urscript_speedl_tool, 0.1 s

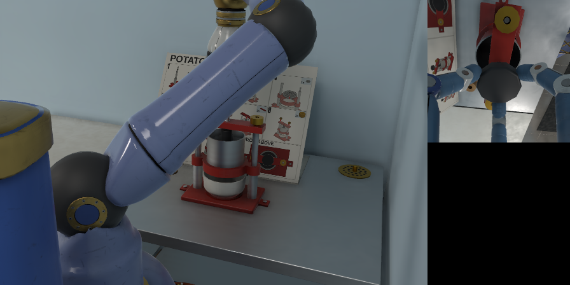R 39 269 951, 1 100 -1, -66 0 -75, 45, tips 0 -30 146, 26 16 146, -26 16 146. Base. Camera 510, 1 37 93, 100 -3 0

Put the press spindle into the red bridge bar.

speedl(in_tool([-0.001, -0.001, 0.006, -0.01, 0.00, 1.93]), a=5)
rq_move(201)
set_thumb([0.000, 0.000, 0.000])
set_index([0.000, 0.000, 0.000])
set_middle([0.000, 0.000, 0.000])
set_base([0.000, 0.000, 0.00])
